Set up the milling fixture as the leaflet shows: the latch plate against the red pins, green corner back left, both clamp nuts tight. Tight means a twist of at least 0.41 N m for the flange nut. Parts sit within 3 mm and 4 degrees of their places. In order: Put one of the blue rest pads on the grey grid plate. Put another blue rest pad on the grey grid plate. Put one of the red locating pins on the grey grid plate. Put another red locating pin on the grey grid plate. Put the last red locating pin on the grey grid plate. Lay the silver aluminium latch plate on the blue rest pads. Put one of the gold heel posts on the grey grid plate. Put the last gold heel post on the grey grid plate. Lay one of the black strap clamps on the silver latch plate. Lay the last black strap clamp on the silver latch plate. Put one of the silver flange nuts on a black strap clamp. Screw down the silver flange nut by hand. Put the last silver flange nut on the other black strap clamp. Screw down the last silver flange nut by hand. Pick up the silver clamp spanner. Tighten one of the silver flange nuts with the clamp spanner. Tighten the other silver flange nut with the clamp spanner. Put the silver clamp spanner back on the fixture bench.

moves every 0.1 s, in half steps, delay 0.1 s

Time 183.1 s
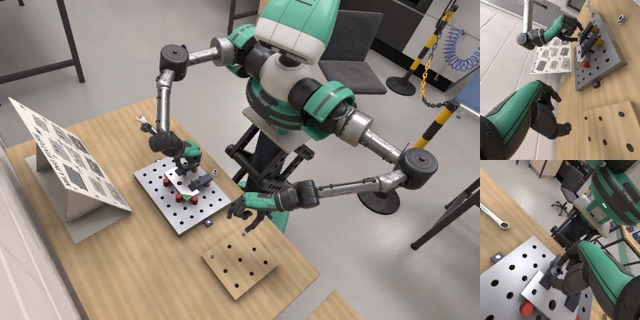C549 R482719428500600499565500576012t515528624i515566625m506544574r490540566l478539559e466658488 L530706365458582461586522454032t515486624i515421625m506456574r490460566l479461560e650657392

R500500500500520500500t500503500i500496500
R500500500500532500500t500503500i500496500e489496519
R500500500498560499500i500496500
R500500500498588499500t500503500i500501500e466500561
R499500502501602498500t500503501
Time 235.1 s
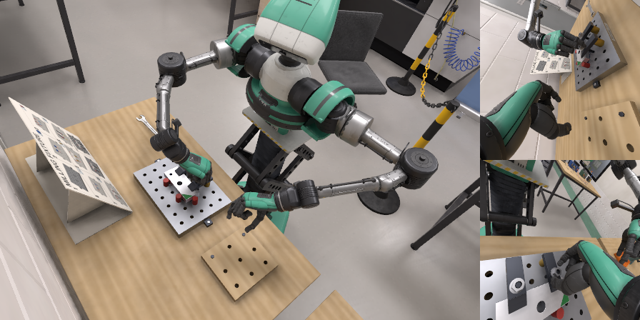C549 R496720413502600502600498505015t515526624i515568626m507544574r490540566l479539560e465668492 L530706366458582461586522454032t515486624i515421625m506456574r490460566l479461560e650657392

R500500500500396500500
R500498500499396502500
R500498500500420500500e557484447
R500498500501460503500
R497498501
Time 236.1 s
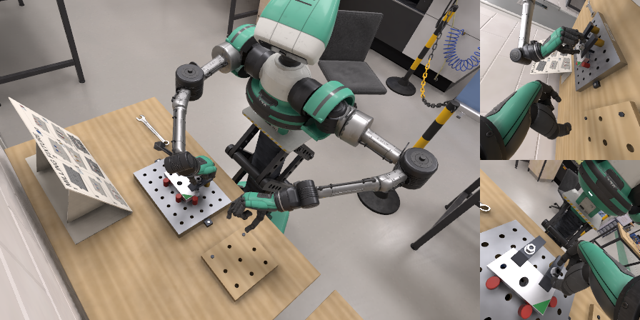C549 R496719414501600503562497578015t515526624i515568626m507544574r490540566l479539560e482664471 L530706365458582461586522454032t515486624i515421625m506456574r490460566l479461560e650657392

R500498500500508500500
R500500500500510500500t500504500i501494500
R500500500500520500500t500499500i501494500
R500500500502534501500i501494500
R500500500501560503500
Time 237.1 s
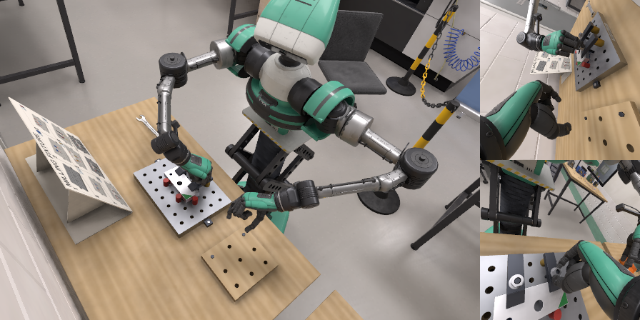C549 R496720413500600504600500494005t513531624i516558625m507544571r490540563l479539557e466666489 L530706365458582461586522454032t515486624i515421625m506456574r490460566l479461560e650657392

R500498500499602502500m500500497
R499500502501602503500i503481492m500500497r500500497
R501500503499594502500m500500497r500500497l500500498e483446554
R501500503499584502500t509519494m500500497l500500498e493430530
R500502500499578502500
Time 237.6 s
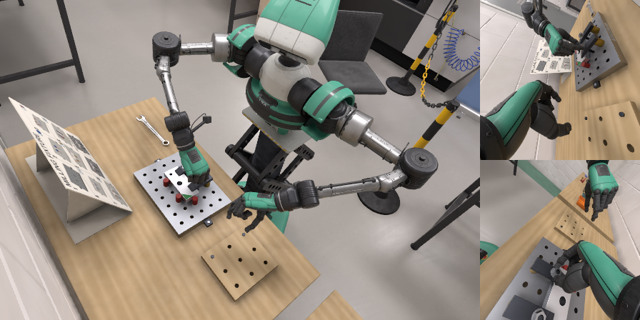C549 R496720413501600503551502414004t511532624i520557625m507544566r491539559l479539553e457654509 L530706366458582461586522454032t515486624i515421625m506456574r490460566l479461560e650657392

R500502500501576503500t510520493m500500497r499501498l500501499
R499502502501574503500e505470498
R499502502501578503500
R499502502503586503500t510520493m500501499r500502499l500501499
R501504503502594505500
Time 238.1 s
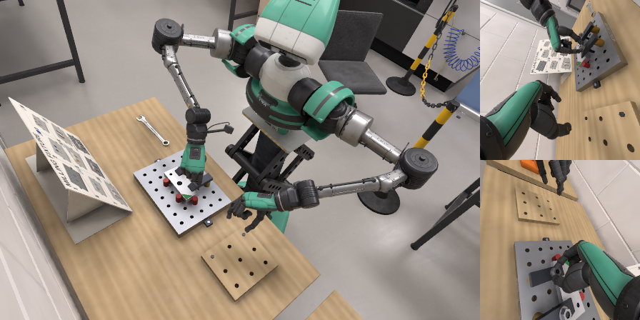C549 R495720413502600503481504402005t514532624i519557625m507544563r490541557l479541552e458647507 L530706366458582461586522454032t515486624i515421625m506456574r490460566l479461560e650657392

R502504501502600505500
R502504501502602505500e533504423
R504502502505602504500r500501499l500501499
R504502500505602504500e550508413
R504502500503604503500
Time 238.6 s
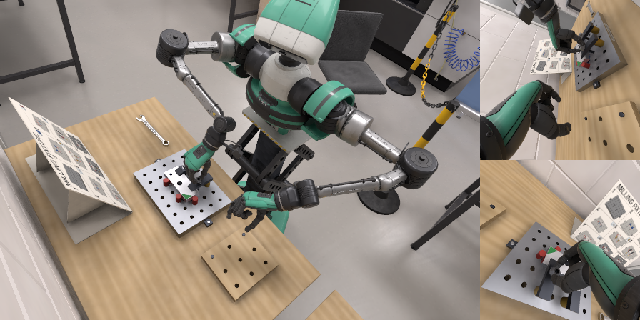C549 R495720413502600503410503457005t516531624i519557625m507545563r490542556l478542551e467648489 L530706366458582461586521454032t515486624i515421625m506456574r490460566l479461560e650657392

R504502500502604505500
R503502497505602504500e555522432
R503500497505582504500
R503500497503544503500e528504473
hold
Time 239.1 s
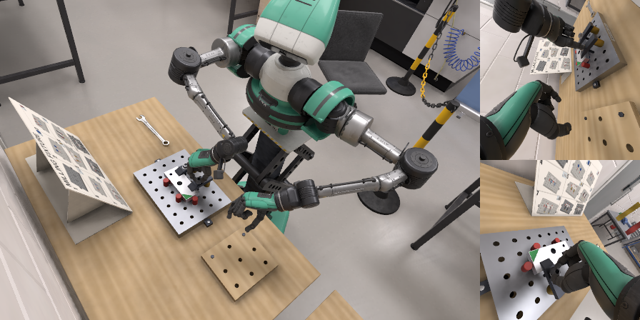C549 R495720414501600503405500531005t517532624i519558625m507545563r490543556l478542550e478652475 L530706366458582461586522454032t515486624i515421625m506456574r490460566l479461560e650657392

hold
hold
R502500495500496500500t504512496i499489496
R501498494498492499500t500501500i500499500
R501498494499478497500t500499500i501500500
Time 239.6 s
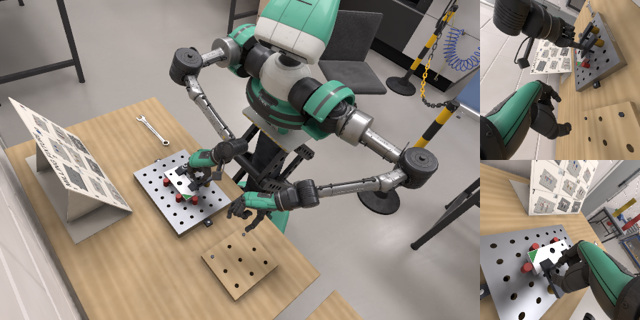C549 R495720414501600503405500530005t517532624i518559626m507545563r490543556l478542550e478652475 L530706366458582461586522454032t515486624i515421625m506456574r490460566l479461560e650657392

R500498496501460498500t500498500i501500500
R502500496499432497500t500498500i500501499
R501500498497408497500t500497500i500501499e458468554
R500500500499394497500t499495500i499506499m500499504r500498502l500499501
R500498500499392497500t499496500i498507500m500498507r500498506l501498505
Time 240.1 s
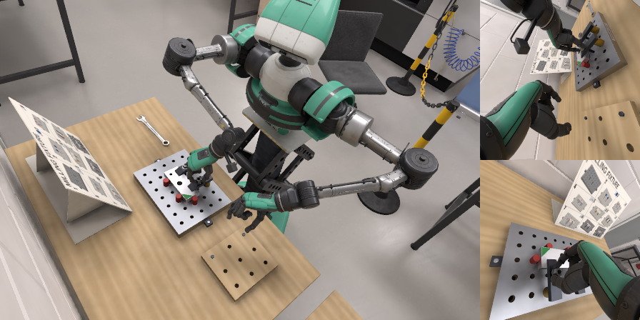C549 R495720412501600504407502464011t516528624i519562625m507545564r490542556l478542551e469647486 L530706365458582461586522454032t515486624i515421625m506456574r490460566l479461560e650657392

R500498500497392497500t499498500i497505500m500498508r500499505l500498504e452488583
R500500500497392497500m500500506r500499504l501498506
R500500500497392497500m500501504r500500502
R500500500498396495500i499500500m500500502r500500502l501499504e476500564
R499500502498408495500m500500502r500500502
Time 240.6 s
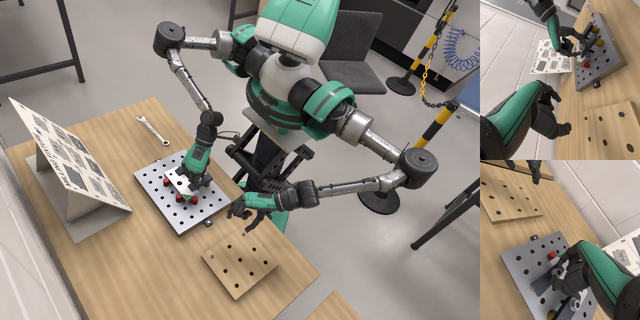C549 R496720412500600504470504405015t515525624i516567625m507544573r490540562l479539558e460646502 L530706366458582461586522454032t515486624i515421625m506456574r490460566l479461560e650657392

R500498500497420497500r500500502e492496527
R500500500497426497500r500500502
R498496499497428497500r500500502
R500498500498426495500e489576504
R500498500500424496500e495602491
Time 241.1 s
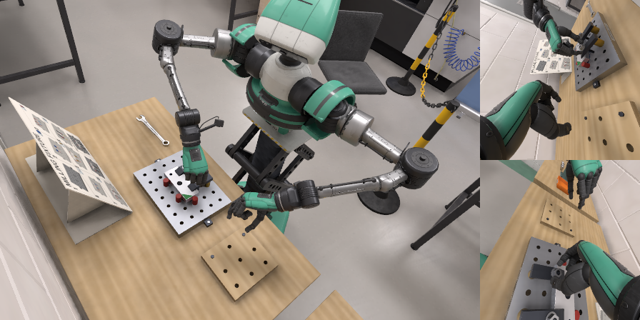C549 R496719412500600503548502412015t515525624i515568625m507543574r490540565l479539559e457653509 L530706365458582461586522454032t515486624i515421625m506456574r490460566l479461560e650657392

R498500504500412496500
R499500502499398497500
R502500501497392497500
R502500501500390496500
R500500500499390497500
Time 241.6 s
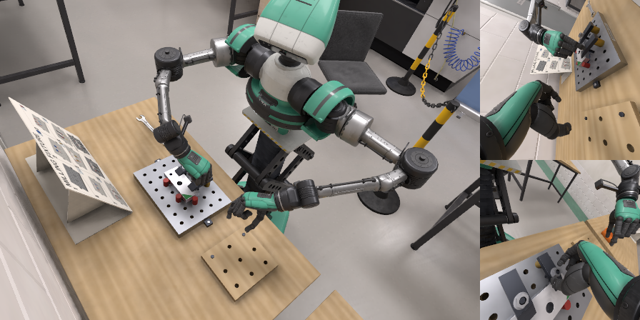C549 R496720413501600503599499484015t515526624i515568625m507543574r490540566l479539559e463669494 L530706365458582461586522454032t515486624i515421625m506456574r490460566l479461560e650657392

R500500500499392497500e561486403
R499500502501392498500
R499498502500390500500
R502498501500390500500e574480428
R500498500500398500500e565462444
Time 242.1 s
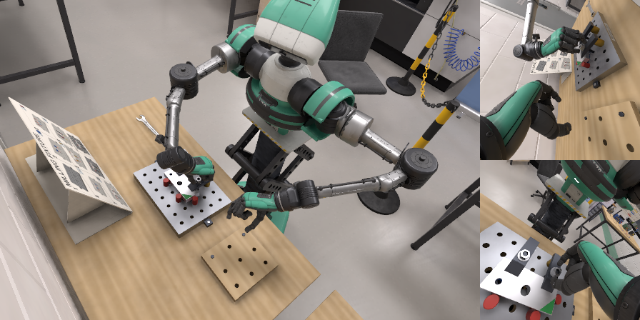C549 R496720414503600502566496575015t515526624i515568625m507543574r490540566l479539559e481666472 L530706365458582461586522454032t515486624i515421625m506456574r490460566l479461560e650657392

R498498499501436503500
hold
hold
R497498501499500502500
hold
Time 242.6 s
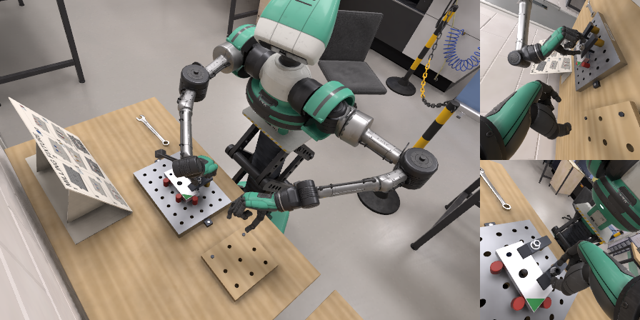C549 R496719413501600503542497591015t515526624i515568625m507543574r490540566l479539559e485662468 L530706366458582461586522454032t515486624i515421625m506456574r490460566l479461560e650657392

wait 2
R500500500
Rt500505500i500496500
R500500500500502500500
R500500500500506500500t500505500i500496500
R500500500500510500500t499504500i500496500
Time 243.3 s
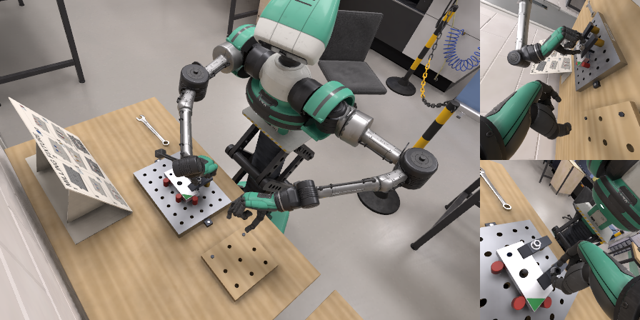C549 R496719413501600503543497590010t515530624i515564625m507543574r490540566l479539559e485662468 L530706366458582461586522454032t515486624i515421625m506456574r490460566l479461560e650657392

R500500500500516500500t499504500i500496500
R499500502502524501500t499499500i500496500
R499500502501546503500t500498500i500495500e476498520
R500500500501578503500t501508498i501494498m500500499
R500498500501600503500t502516495i502487495m500500497r500500497l500501498
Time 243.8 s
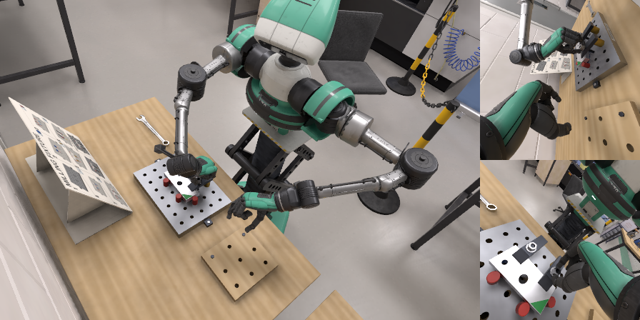C549 R496720413501600503562497579007t514530625i515560626m507543574r490540566l479539559e482663471 L530706365458582461586522454032t515486624i515421625m506456574r490460566l479461560e650657392

R499500502501608503500t502522493i503482492l501500497e424502577
R500498500499610502500t503521493m500500497l501500497
R500498500499610502500m500500497r500500497l501500497e432490597
R500500500499610502500m500500497
R500500500501610503500t504520493m500500497r499500497l500500498e456470592
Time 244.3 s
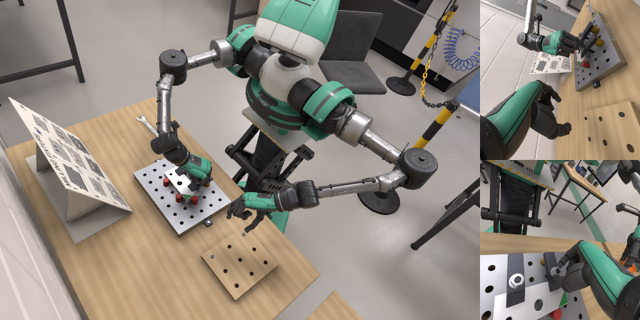C549 R496720413500600504599500484004t513533624i516559625m507544570r491540561l480539555e462661495 L530706365458582461586522454032t515486624i515421625m506456574r490460566l479461560e650657392

R500500500499604502500m500500497r499500497l500500498
R500500500499594502500e483440558
R502502501499588502500t505520493m500500497r500501498l500501498e498418534
R502502501499578502500
R500502500499568502500i503484494m500500497r500501498e522414495
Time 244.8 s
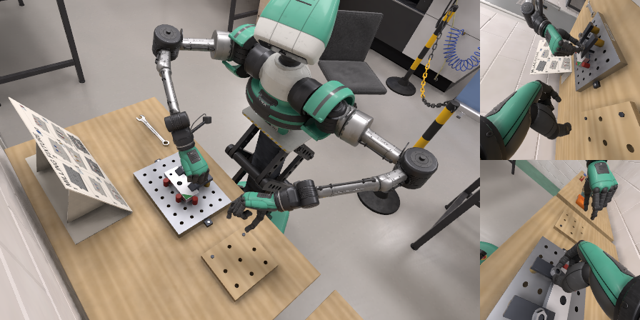C549 R495720413501600503549502413004t513532624i516559625m507544565r490540558l479540553e459644508 L530706366458582461586522454032t515486624i515421625m506456574r490460566l479461560e650657392

R500502500501562503500
R502502501503562503500t505521493m500501498r500501499l500501499e521456483
R502504501503568503500e503504488
R501502498501572503500e490542489
R498502499500580504500t506521493r500502499l500501499e497540472
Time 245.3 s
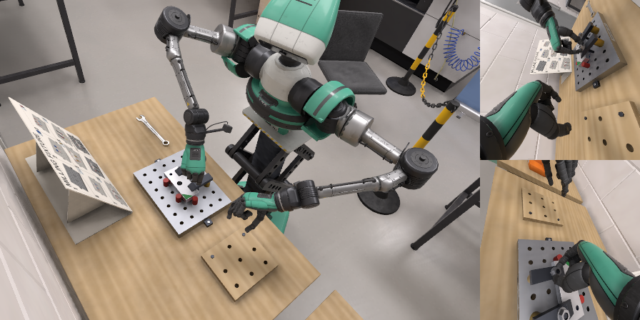C549 R495720413501600504491504401005t513532624i516559625m507545563r490542556l478541551e461638505 L530706366458582461586522454032t515486624i515421625m506456574r490460566l479461560e650657392

R498502499500594504500
R500502500502606505500
R501502498502610505500e540504415
R501502498502610505500
R500502500502608505500e556516415
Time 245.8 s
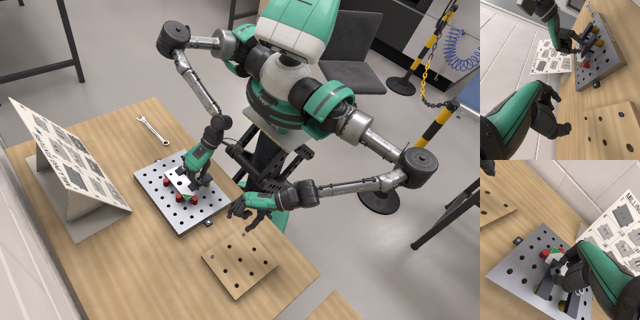C549 R495720413502600503421503438005t514532624i517558625m507545562r490543556l478542550e466641492 L530706366458582461586522454032t515486624i515421625m506456574r490460566l479461560e650657392

R500502500505608504500
R501500498505610504500
R501500498503586503500
R501500498501542503500
Rt507521493
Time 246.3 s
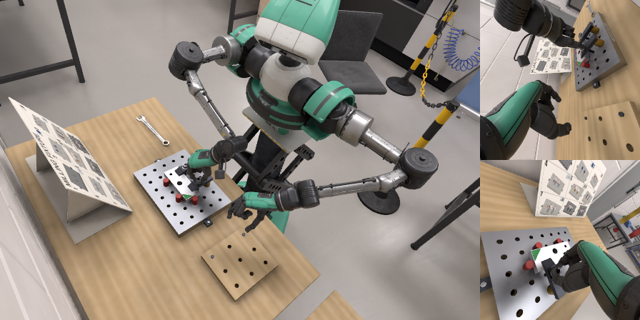C549 R495720413502600503405501530004t513533624i516559625m507545562r490543556l478542550e479649475 L530706365458582461586522454032t515486624i515421625m506456574r490460566l479461560e650657392

hold
hold
R499500497502496501500t503511497i501492497
R500498496500490500500t499500500i500499500
R500498496500478500500t499499500i500501500
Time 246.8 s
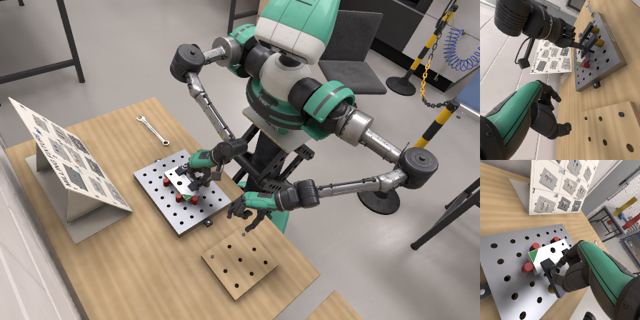C549 R495720414501600503405500531005t515533624i516559625m507545562r490543556l478542550e479649474 L530706366458582461586522454032t515486624i515421625m506456574r490460566l479461560e650657392

R499500497500462500500t499498500i500501500
R499500497499434497500t500498500i500501500
R498500499497408497500t500497500i500502500
R498498499497394497500t501495500i500506500m500499504r500498504l500499503e449476569
R500500500499392497500i499505500m500499506
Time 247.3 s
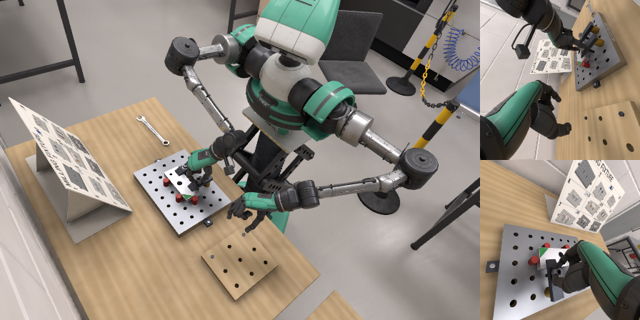C549 R495720412501600503401502483009t513529625i516562625m507545562r490543556l478542550e473645482 L530706365458582461586522454032t515486624i515421625m506456574r490460566l479461560e650657392

R500500500499392497500t501497500m499500507r500498507l501498506e452486582
R500498500498392495500t501499500m499500506r500500504l500499503
R500498500498394495500m500500502r500500504e463504578
R501502503498398495500m500500502l500500502e474502563
R502500501497410497500m500500502r500500502e486492542
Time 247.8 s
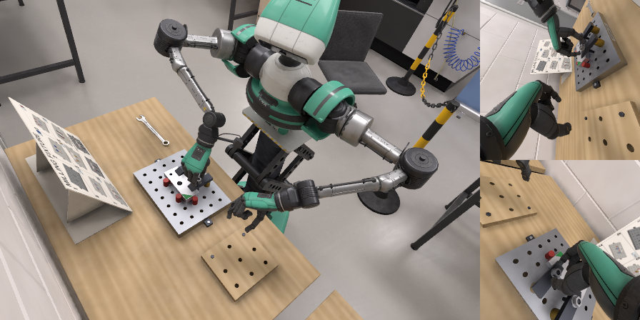C549 R495720412501600505469504405016t515525625i515567625m506544571r490541563l478540556e460643504 L530706366458582461586522454032t515486624i515421625m506456574r490460566l479461560e650657392

R501498498497422497500r500500502
R500498500497428497500m500500502l500500502
R500498500498430495500m500500502r500499501
R500498500498430495500l501500501e484580510
R500500500498428495500l501499501e489604500
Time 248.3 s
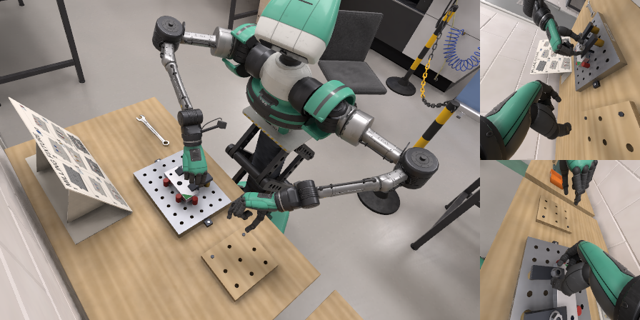C549 R496720413500600503533503406016t515525625i515567625m506543573r490541566l478540559e458646508 L530706366458582461586522454032t515486624i515421625m506456574r490460566l479461560e650657392

R498500504499418497500
R499498502499406497500
R502498501500396496500
R502500501500392496500
R500500500499392497500
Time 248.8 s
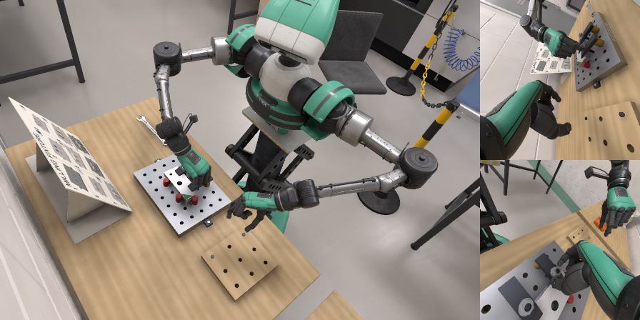C549 R496720413501600503595500467016t515525625i515567625m506543574r490540566l479539560e462667496 L530706366458582461586522454032t515486624i515421625m506456574r490460566l479461560e650657392

R500502500499392497500e559494404
R502502501499392497500
R500498500500392500500e574482413
R499498502500392500500
R500498500500392500500e572478438
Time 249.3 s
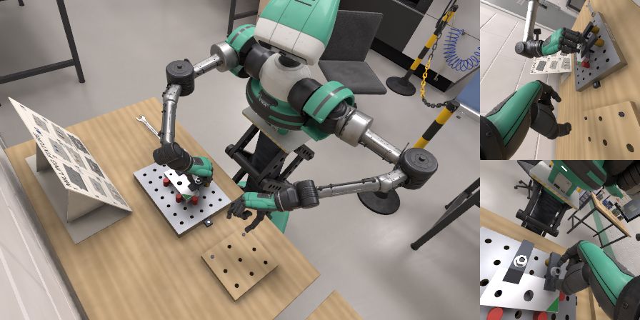C549 R496720413502600502584497553016t515525625i515567625m506543574r490540566l479539560e475666477 L530706365458582461586522454032t515486624i515421625m506456574r490460566l479461560e650657392

R500500500500424500500
R497498501501466503500
Re506490496
hold
hold
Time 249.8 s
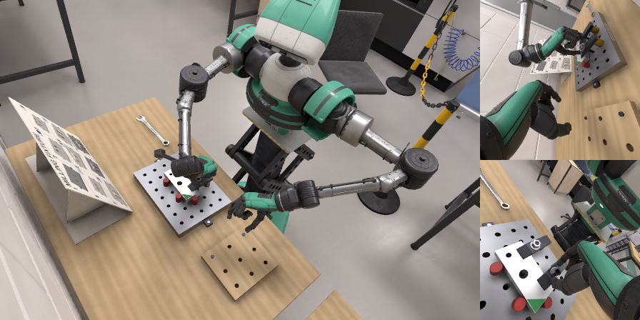C549 R496720414502600503544496590016t515525625i515567625m506543574r490540566l479539560e485662469 L530706366458582461586522454032t515486624i515421625m506456574r490460566l479461560e650657392

hold
hold
R500500500500502500500t500505500i500496500
R502500501500504500500t500506500i500495500
R502500501500508500500t500506500i500495500
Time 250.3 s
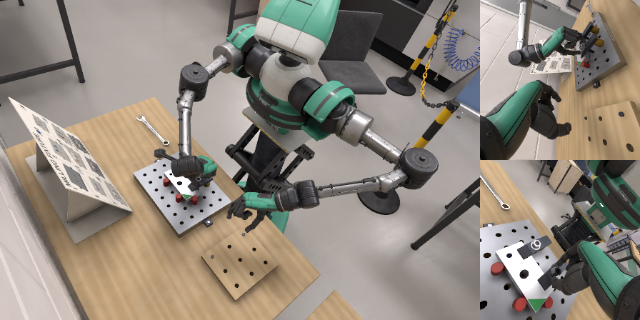C549 R496720413501600503545496589014t515526625i515567625m506543574r490540566l479539560e485662469 L530706365458582461586522454032t515486624i515421625m506456574r490460566l479461560e650657392

R502500501499512502500t500505500i500495500
R500500500499520502500t500500499i500495500
R499498502502532501500i501494500
R499500502502562501500t500503499i500498499
R500500500501590503500t501511498i501492497m500500499r500500499l500501499e440504554
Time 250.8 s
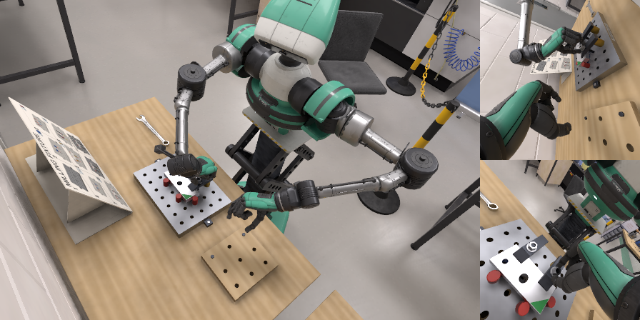C549 R496720414501600504563497577007t515529624i516559626m506544574r490540566l479539560e481664472 L530706365458582461586522454032t515486624i515421625m506456574r490460566l479461560e650657392

R500500500501604503500t502519495i502486494m500500497r500500497l500500497
R499498502501608503500t504522493i504481493l501500497e426498587
R499498502501610503500m500500497r500500497l501500497
R500500500501610503500m500500497r500500497l501501497e440488598
R501500503499608502500t506520493i500482492m500500497
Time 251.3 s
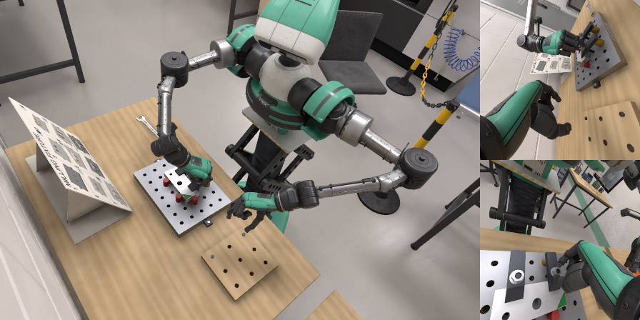C549 R496720413500600504600500492003t512533624i519558626m506544571r491540562l479539556e463663493 L530706365458582461586522454032t515486624i515421625m506456574r490460566l479461560e650657392

R501500503499606502500t508520493m500500497r500500497l500500498e461466586
R499502502499600502500t508521493m500500497r499500497l500500498
R500502500501592503500e491430540
R502502501501582503500i503482493m500500497r500501498l500501498
R502502501499574502500e514414504
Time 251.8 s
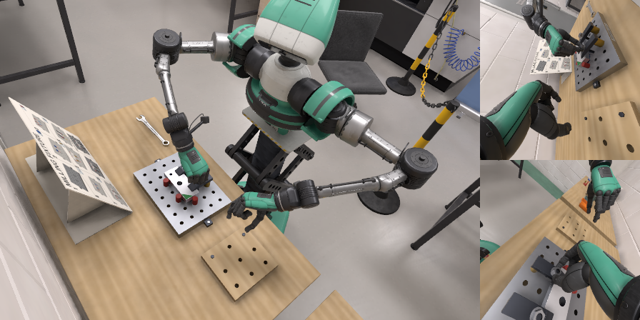C549 R495720413501600504560502420004t514532624i516558625m506544567r490540559l479540553e458653507 L530706366458582461586522454032t515486624i515421625m506456574r490460566l479461560e650657392

R501504503499568502500e520424494
R501504503503566503500t505521493m500501498r499501499l500501499e510468492
R502504501503572503500e497520492 Le500500500
R500504500502580505500e494546484
R499504502500590504500r500501499
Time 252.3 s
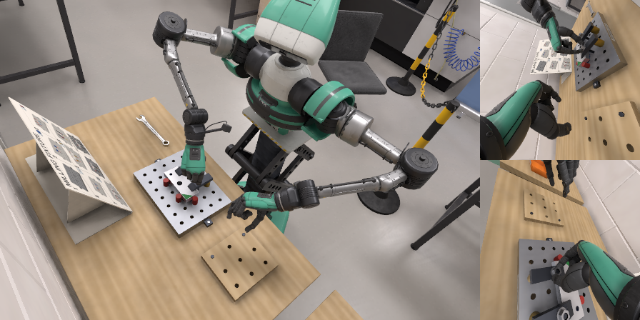C549 R495720413502600504499504400005t515532624i516558625m507545563r490541557l478541551e460641507 L530706365458582461586522454032t515486624i515421625m506456574r490460566l479461560e650657392

R499504502502600505500
R500504500502606505500e533504423
R500504500502608505500
R500502500503608503500e550508413
R500502500505608504500
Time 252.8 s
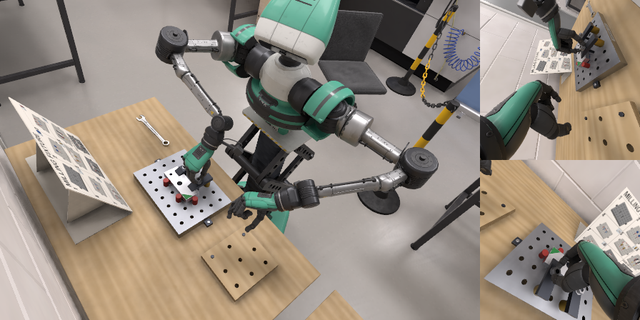C549 R495720413502600502420503440005t516532625i516558625m507545563r490542556l478542551e465647493 L530706366458582461586522454032t515486624i515421625m506456574r490460566l479461560e650657392

R502502501505608504500e560514420
R503502499504608506500
R503500499502582505500
R500500500502538501500
hold
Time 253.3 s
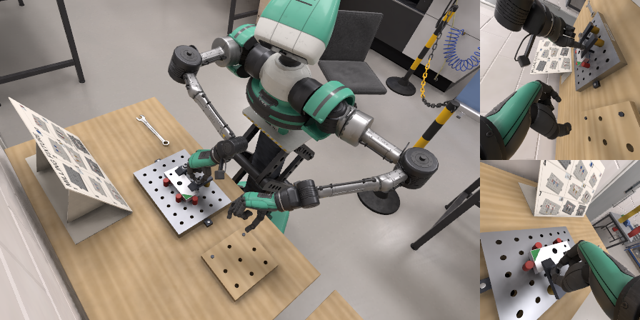C549 R495720414501600503404500528005t516533625i516559625m507545563r490542556l478542551e477651475 L530706366458582461586522454032t515486624i515421625m506456574r490460566l479461560e650657392

hold
Rt503520493i503483493r500501500
R499500497501498503500t501510497i501492497
R500498496500492500500t499500500i500501500r500499500
R500498496500478500500t500499500r500499500e494486508
